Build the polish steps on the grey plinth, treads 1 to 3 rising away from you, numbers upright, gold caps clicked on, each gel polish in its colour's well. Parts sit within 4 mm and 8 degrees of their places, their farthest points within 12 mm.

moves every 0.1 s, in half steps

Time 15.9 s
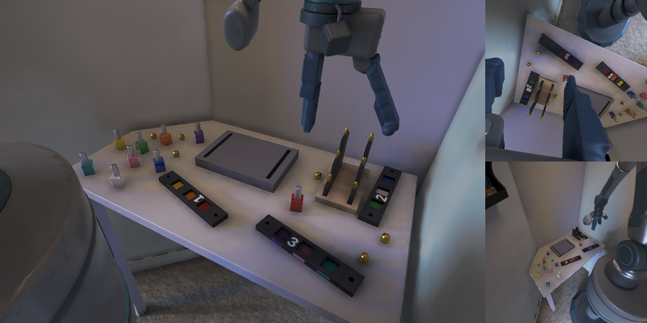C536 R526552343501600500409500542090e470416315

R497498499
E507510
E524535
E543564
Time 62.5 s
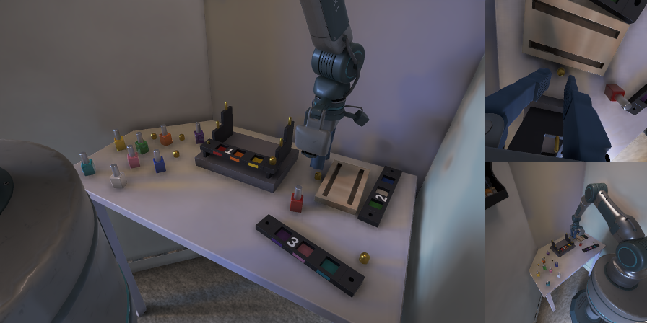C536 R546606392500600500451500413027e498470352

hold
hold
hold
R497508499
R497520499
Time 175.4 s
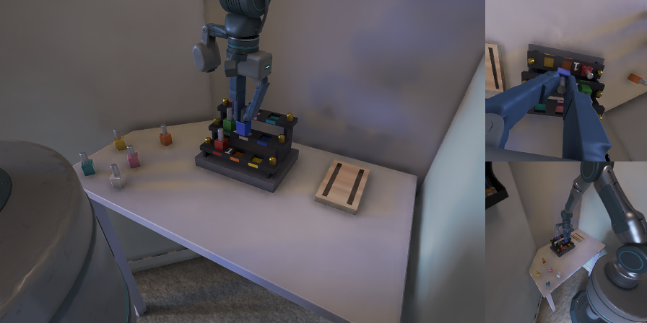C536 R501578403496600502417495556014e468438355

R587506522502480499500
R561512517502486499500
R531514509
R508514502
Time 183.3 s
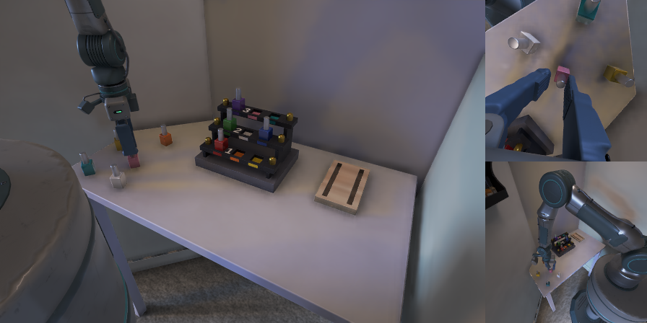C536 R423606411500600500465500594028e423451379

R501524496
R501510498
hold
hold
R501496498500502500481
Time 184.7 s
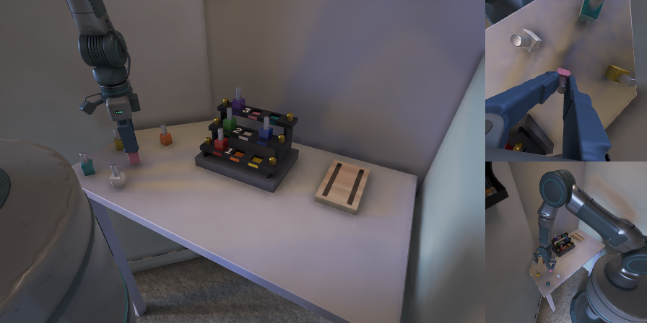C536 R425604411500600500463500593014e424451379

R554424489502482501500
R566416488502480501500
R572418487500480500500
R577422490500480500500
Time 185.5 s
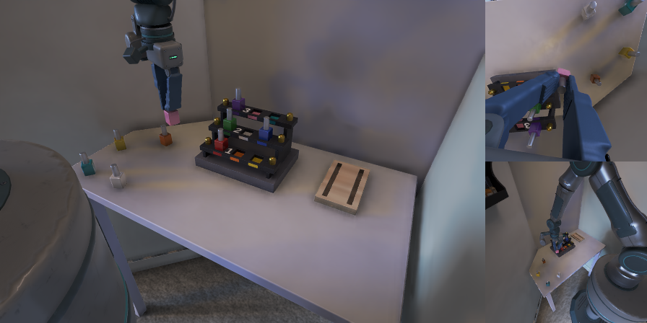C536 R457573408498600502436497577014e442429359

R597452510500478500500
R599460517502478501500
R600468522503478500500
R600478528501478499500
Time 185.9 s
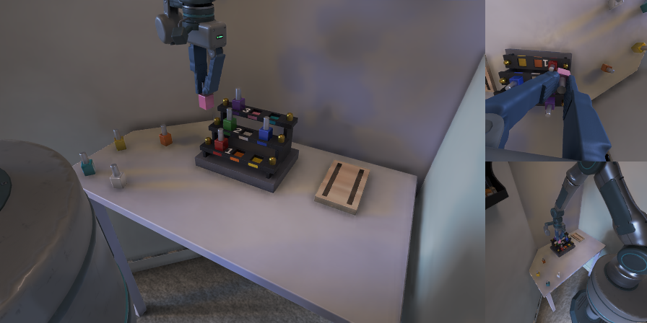C536 R476566412497600502426496567014e452429354

R599486532501478499500
R599496535502478499500
R598506536502480499500
R583522532502484499500
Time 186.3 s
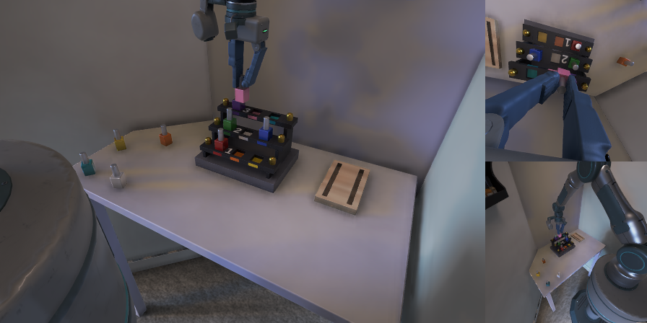C536 R500565420496600502415496553014e463437357

R566536524502488499500
R536534513502492499500
R512524505
R497512499
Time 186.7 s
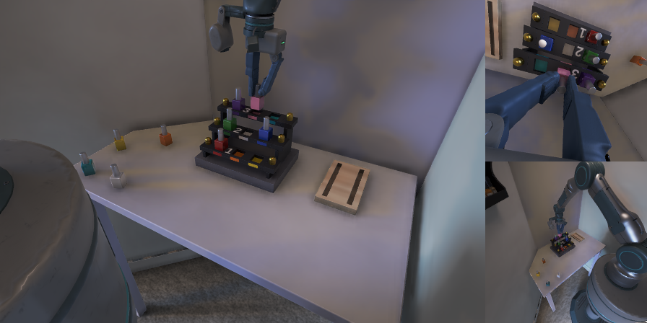C536 R507572423496600503413496549014e469446361

R495506498
hold
hold
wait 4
R496498500
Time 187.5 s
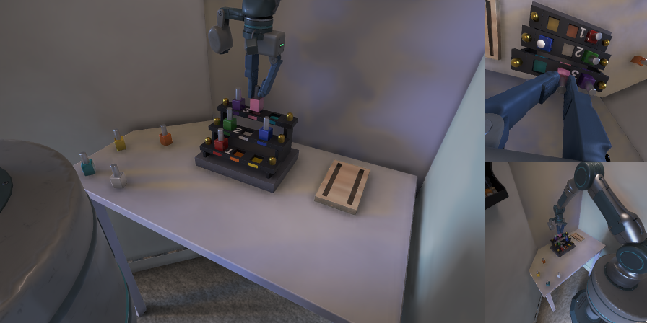C536 R507573423497600503413496549014e470446361

hold
hold
R498496497
hold
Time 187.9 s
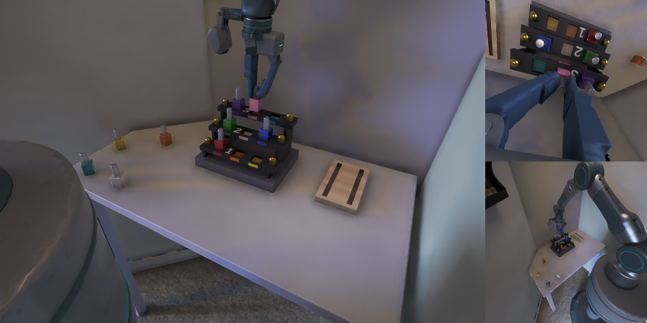C536 R506573423497600503413496549014e469446362

hold
R497502499
R497506499502500499500
R499510498
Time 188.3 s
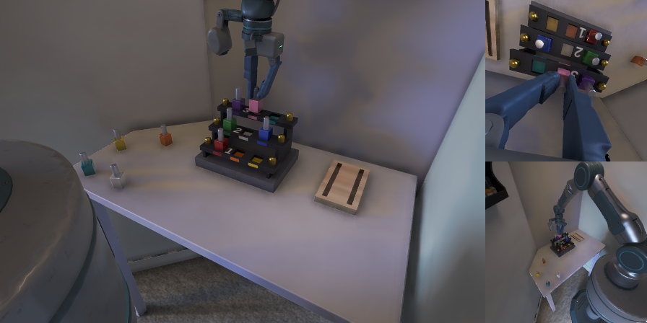C536 R506574423497600503413496549014e469446362

R499508498
R499508498
R497508499
R497508499
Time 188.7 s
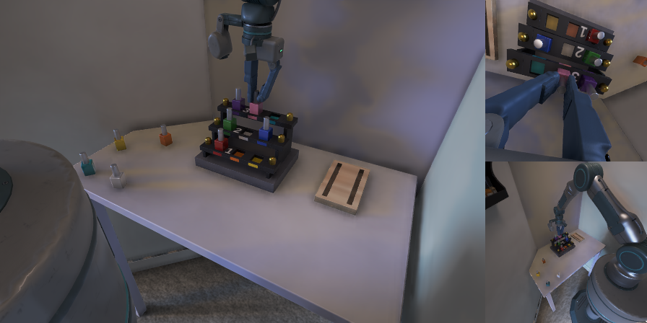C536 R507576423497600504413496549014e470448362

hold
hold
R499500498500500500514
hold
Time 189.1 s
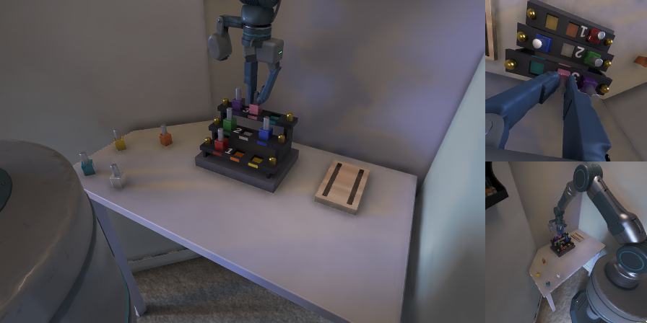C536 R506577423497600503413496549020e470448363

hold
hold
hold
R496484497
R493466499
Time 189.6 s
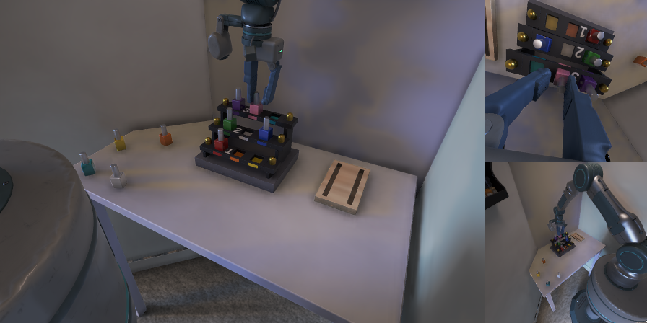C536 R506575423497600503413496549028e470448362

R487448498502498499500
R480440493502494499500
R453458480499490498500
R421486467499488498500
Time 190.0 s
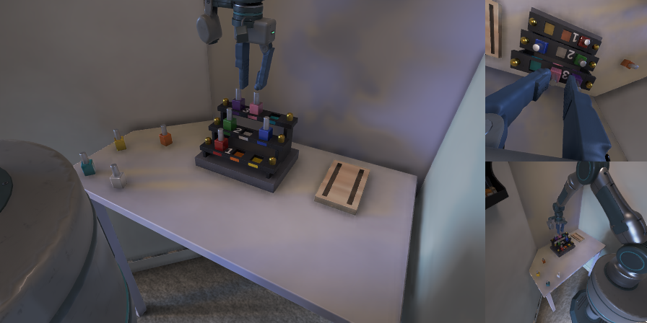C536 R499566421498600504410496544028e465439358

R401512460499486498500
R398526458499486498500
R398534458498486501500
R398534458498486501500
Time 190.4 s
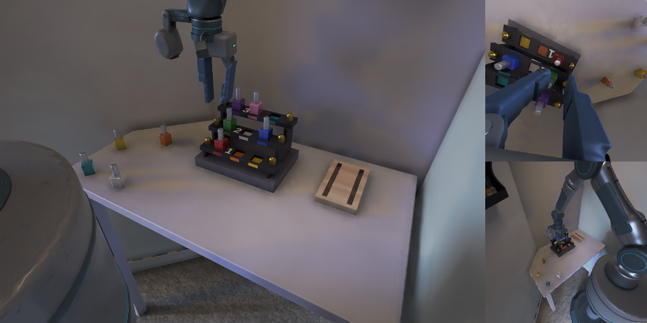C536 R478573412498600503406498535028e455433358

R397534456498486501500
R397536456500488500500
R398536458500488500500
R399534457500486500500
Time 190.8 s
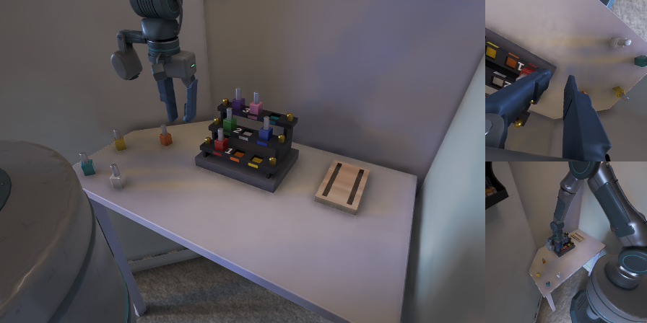C536 R456581403499600502403499526028e445432360

R401534457498486501500
R401536457498488500500
R400536457500488500500
R400536457500486500500
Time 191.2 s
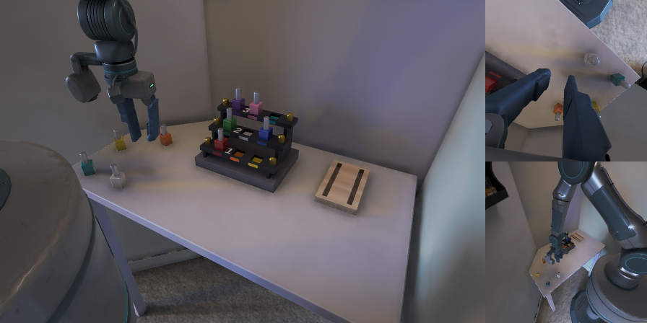C536 R437588396500600502402500518028e433434365

R408536460500486500500
R418538464498488500500
R442532473498492500500
R468522485
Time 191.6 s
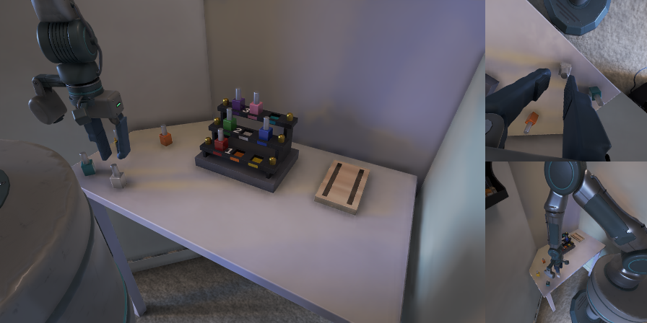C536 R419597388501600501400500509028e421439370

R487512493
R494506495
hold
hold
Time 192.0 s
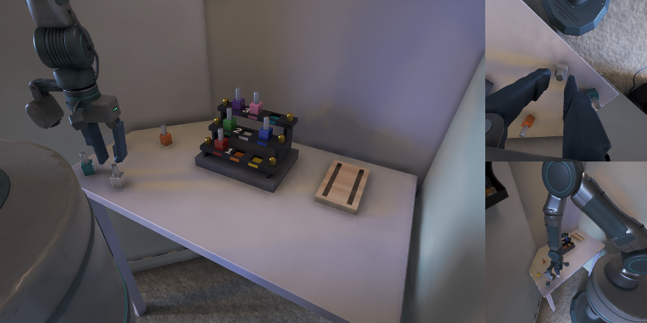C536 R418598388500600501400500509028e419441372

hold
hold
hold
R504498498
hold
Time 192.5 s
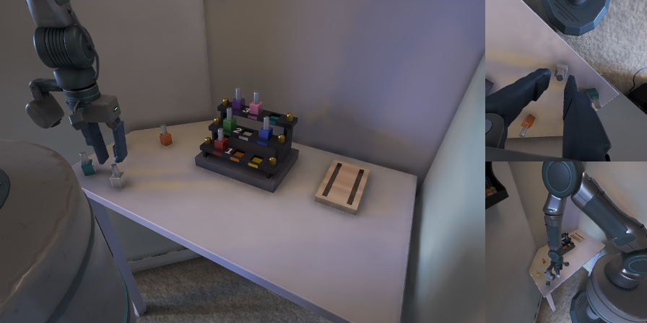C536 R418598388500600501400500509028e419441372

hold
hold
R502510498
R504522498
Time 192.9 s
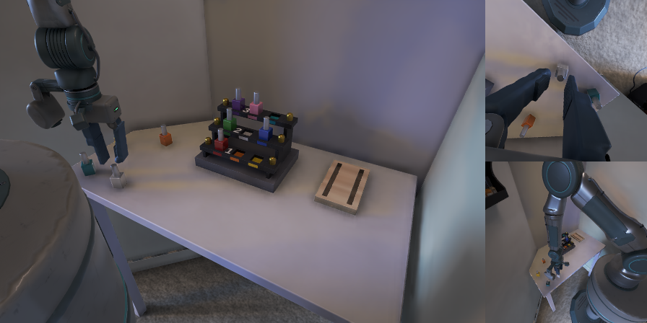C536 R418599388500600501400500509028e419441372

R504534498
R502538498
R502534498
R502522498
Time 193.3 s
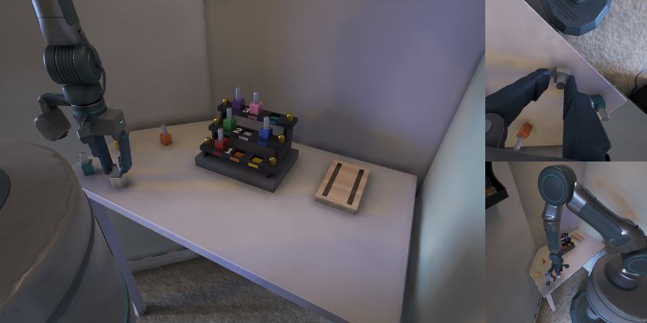C536 R419607388500600500400500509028e419449377

R502510496
hold
R500498498
hold
hold
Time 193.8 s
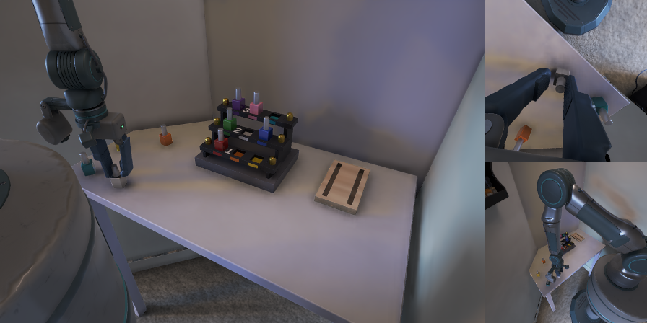C536 R419609388500600501400500509028e419450378

R502498498500500500481
hold
hold
hold
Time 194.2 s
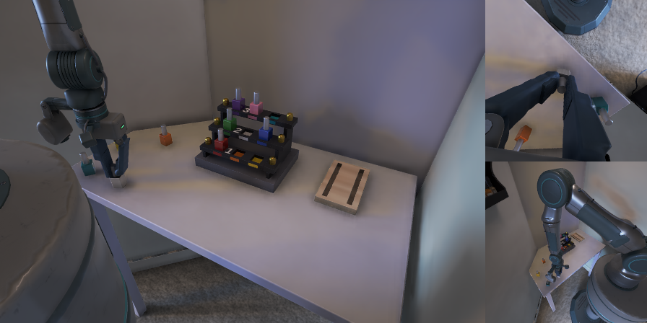C536 R419609388500600501400500509014e420450378

R500494498
R502482498
R506464499502502500500
R524440504502508500500
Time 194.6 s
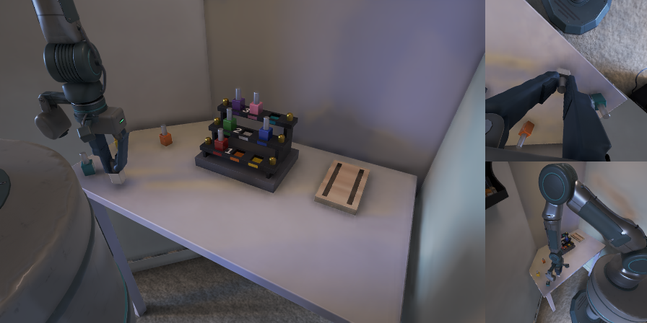C536 R420604388500600501401500510014e420447376

R545424510500514502500
R568426519500516502500
R582440525500514502500
R592456525500514500500
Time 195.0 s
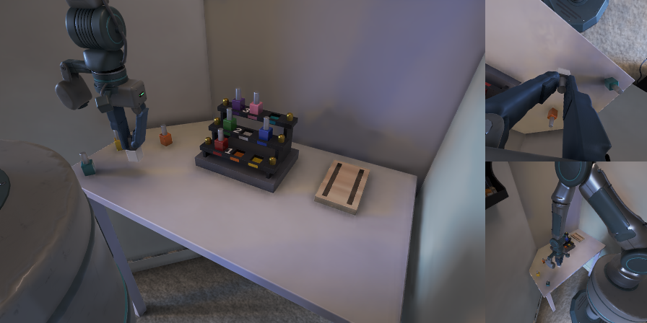C536 R435590393498600502402498521014e431435367

R595464526500514500500
R596466528500512500500
R598466527500512500500
R597468527502512499500
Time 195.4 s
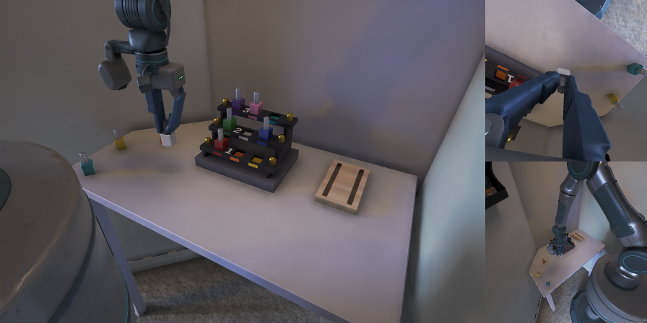C536 R455583399497600502405497530014e444432361

R596468528502514499500
R597468527500514500500
R597468527500512500500
R597468529500512500500
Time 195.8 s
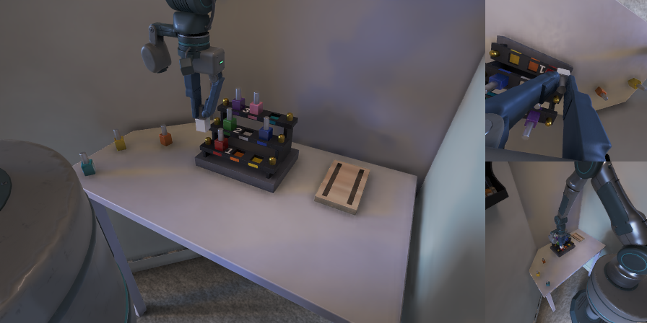C536 R474577404497600502407496538014e454432357

R596470528500514500500
R597482528502514499500
R594496527502514499500
R573522521500510500500
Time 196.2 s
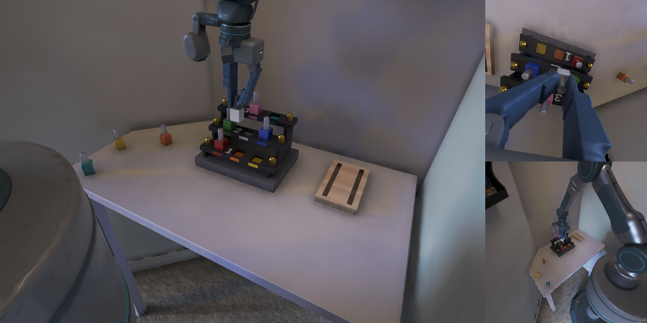C536 R497574411496600503412495548014e464437357

R549540515
R522540506
R505526502
R497512499
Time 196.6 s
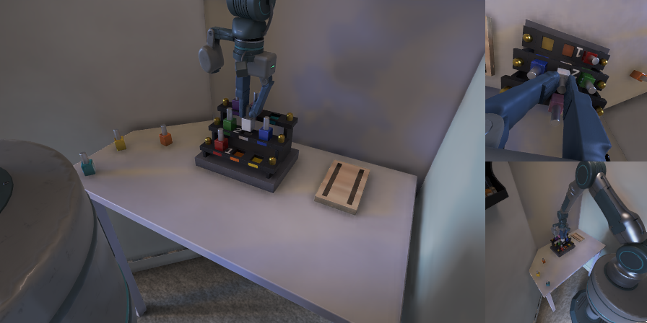C536 R501582413496600503413495549014e470444360

R496506497
hold
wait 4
R497496499
R496496500
